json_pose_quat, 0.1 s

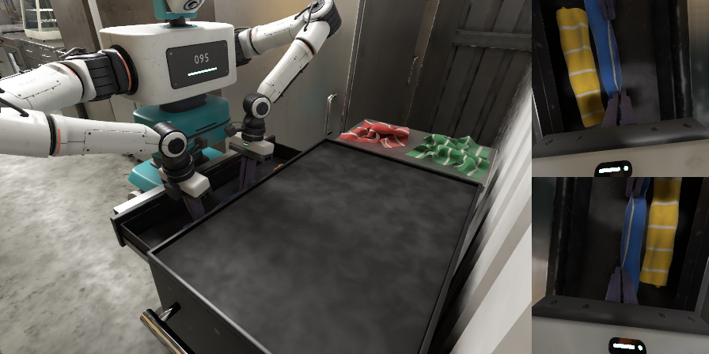R 273 -171 875, -3 21 -98, 100 0 -3, 2. L 274 8 873, -3 -21 -98, -100 0 3, 4. Base. Camera 780 -538 1382, -52 67 -53, 79 61 0
{"right": {"position": [0.273, -0.171, 0.875], "rotation": [0.083, -0.704, -0.703, -0.063], "gripper": 0.002}, "left": {"position": [0.274, 0.008, 0.873], "rotation": [0.084, 0.704, -0.702, 0.063], "gripper": 0.004}, "base": [0.000, 0.000, 0.000]}

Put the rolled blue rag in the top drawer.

{"right": {"position": [0.279, -0.171, 0.875], "rotation": [0.080, -0.704, -0.703, -0.066], "gripper": 0.000}, "left": {"position": [0.280, 0.008, 0.873], "rotation": [0.078, 0.703, -0.703, 0.069], "gripper": 0.000}}
